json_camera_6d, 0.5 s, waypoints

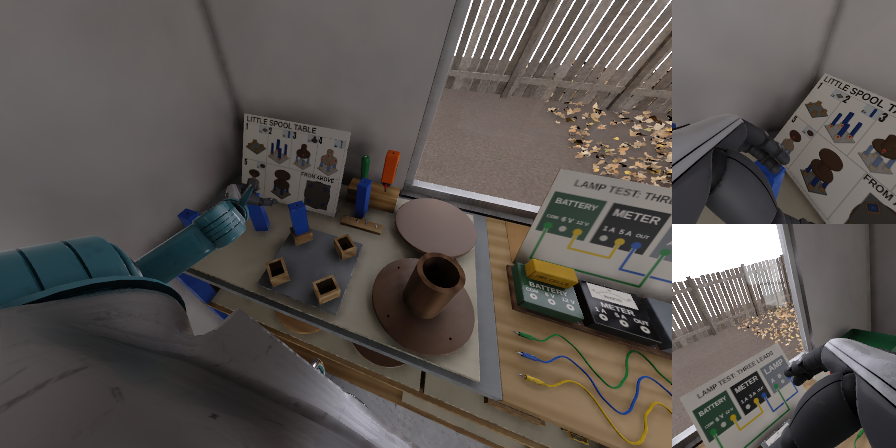R 579 89 150, -16 -22 96, 98 -15 13, 96, tips 15 -12 123, 21 106 124, 4 106 125. L -204 -79 622, 47 -12 87, 82 43 -38, 64, tips 15 -7 124, 21 -86 126, 5 -86 125. Base. Head 33 48. Camera 626, 0 -67 -74
{"right": {"position": [0.579, 0.089, 0.150], "rotation": [-0.115, -0.965, -0.235, 0.980, -0.149, 0.131], "gripper": 0.096, "thumb": [0.015, -0.012, 0.123], "index": [0.021, 0.106, 0.124], "middle": [0.004, 0.106, 0.125]}, "left": {"position": [-0.204, -0.079, 0.622], "rotation": [0.330, -0.896, -0.297, 0.818, 0.428, -0.383], "gripper": 0.064, "thumb": [0.015, -0.007, 0.124], "index": [0.021, -0.086, 0.126], "middle": [0.005, -0.086, 0.125]}, "base": [0.000, 0.000, 0.000], "head": [0.579, 0.840]}

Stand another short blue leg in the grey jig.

{"right": {"position": [0.579, 0.089, 0.151], "rotation": [-0.115, -0.965, -0.235, 0.980, -0.149, 0.132], "gripper": 0.096, "thumb": [0.015, -0.012, 0.123], "index": [0.021, 0.106, 0.124], "middle": [0.004, 0.106, 0.125]}, "left": {"position": [-0.259, -0.072, 0.652], "rotation": [-0.011, -0.973, -0.232, 1.000, -0.013, 0.007], "gripper": 0.065, "thumb": [0.015, -0.007, 0.124], "index": [0.021, -0.087, 0.126], "middle": [0.005, -0.086, 0.125]}, "base": [0.000, 0.000, 0.000], "head": [0.577, 0.840]}
